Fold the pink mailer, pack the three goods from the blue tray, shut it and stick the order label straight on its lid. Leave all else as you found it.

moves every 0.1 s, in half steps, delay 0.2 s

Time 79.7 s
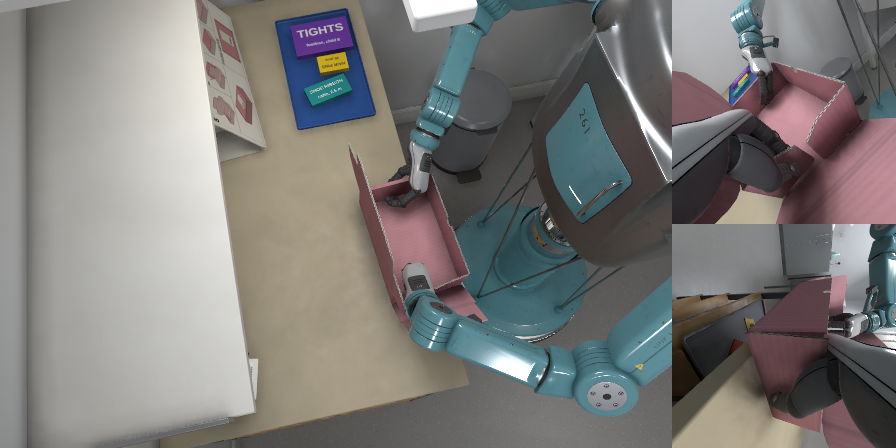C569 R527778374433573485522500402008t514535624i521557624m505560624e580724468 L536774316499600500517500401000t518460623i522447625m504449623e604725268

R499488502
R500494500i500498500
Rt499502500
hold
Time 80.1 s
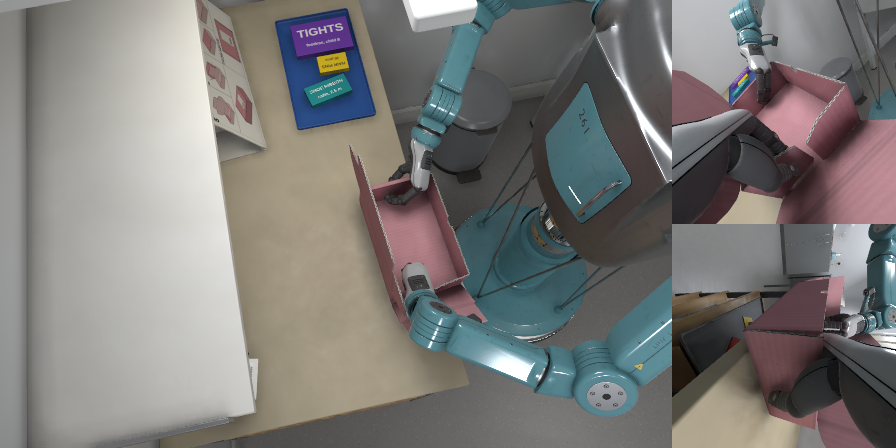C569 R527776375431571485522500402008t515536624i521559625m505561625e581724469 L536774316499600500517500401000t518459623i520447625m504449623e604725268

Lt501475488i500521489m501505497
Rt500501500i500499500 Lt500488495i500510496m500502499
Rt500500499i500501500 Lt500501500i501500500m499500500
Rt500499500m500501500 Li500499500m499499500
Rt500498500i500502500m500502500 Lt500501500i500498500m500498500
Rt500497500i500503500m500503500 Lt500501500i499498500m500497500
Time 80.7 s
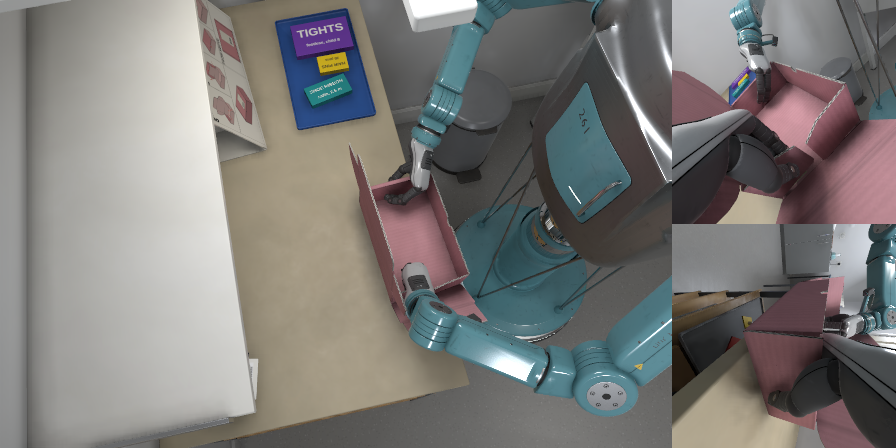C569 R527776375431571485522500402009t515536624i521559625m505561625e581724469 L536774316499600500517500401000t517461623i520446625m504448624e604725268

Rt500496500i500504500m500504500 Lt500503500i500497500m500496500
Rt500490500i500509500m500509500 Lt499511501i500489500m500490501
Rt500487500i500512500m500511500 Lt498515501i501485500m500485501
Li501488500
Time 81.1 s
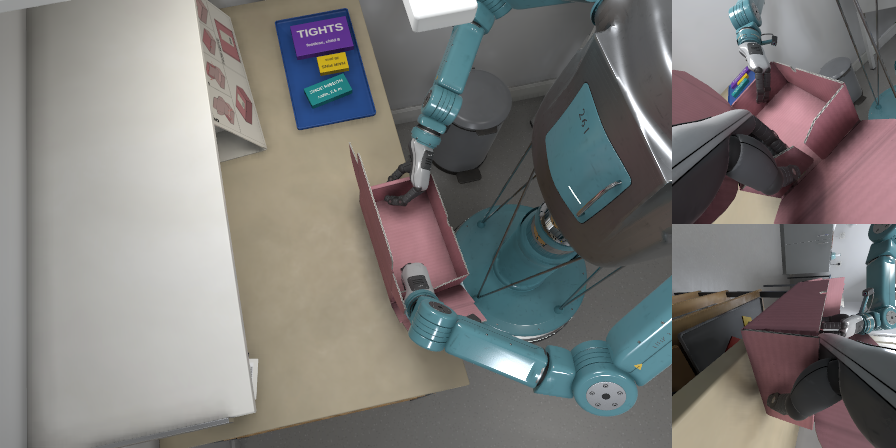C569 R527776375431571485522500402019t515531624i521564625m505566625e581724469 L536774316500600500517500401008t517465623i520442625m504443624e604725268

Rt500493500 Lt499507500m500492501
Lt499502500
hold
hold
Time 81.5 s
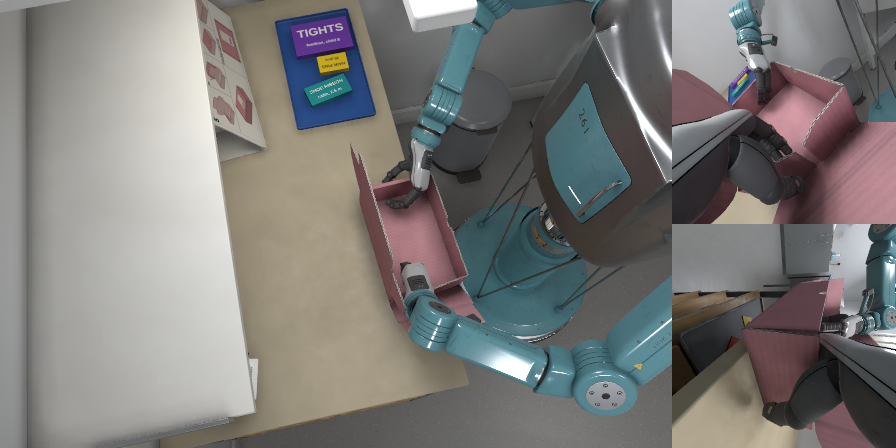C569 R527776375431571485522500402038t515521624i522574625m504574625e581724469 L536774316500600500517500401031t516477624i521430625m504431625e604725268

Li500499500m501499500
R500482500t500494500i500506500m500505500 L500484500t500506500i500494500m501493500
R500454500t500488500i500512500m500511500 L500460500t500511500i500488500m500488500
R500432500t500484500i500516500m500516500 L500442500t500512500i500488500m500488500
R500428500t500482500i500517500m500517500 L500438500t500503500i500496500m500496500
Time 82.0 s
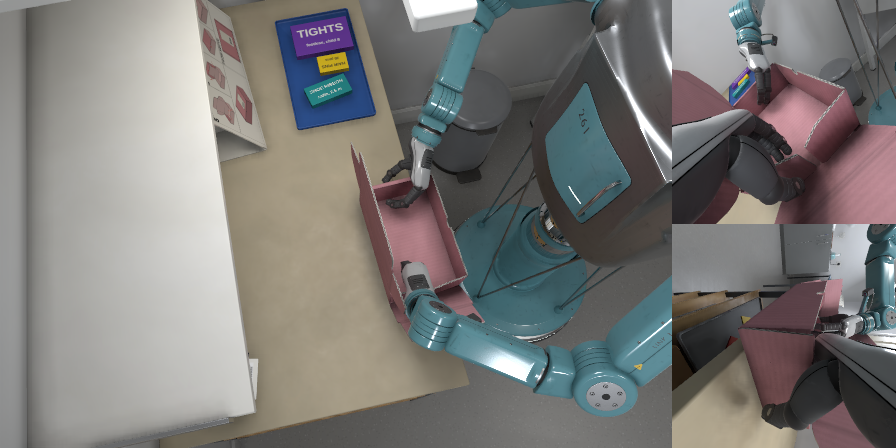C569 R527773375431571485522500402044t515517624i522577625m504577625e581724469 L536772316500600500517500401037t515479624i521427625m504427625e603725268

R503434476500498485500 L516434490510496501500t500502500i500499500m500499500
R509444440500496465500 L540432477529492502500t500504500i500496500m500496500
R519470416505494449500 L560432459543486504500
R528504414508494444500 L565434450546484505500m500496500
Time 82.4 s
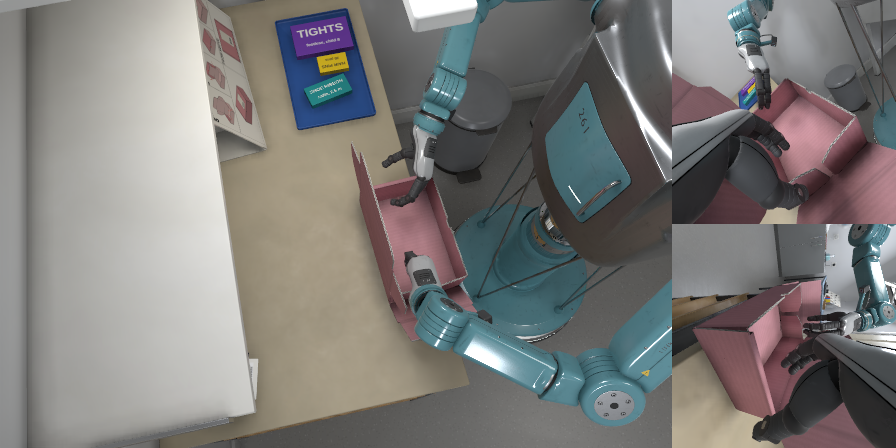C569 R528758370439578484523497403082t515498624i522595625m504595625e572719468 L540756315499600509520509402054t515487624i521419626m504418625e607722261

R523538436513494443500 L561450437542482506500
R508562465515496444500 L553472422539480508500
R499574483516500446500 L546492407537478509500
R498580491514502452500 L542504400534478510500
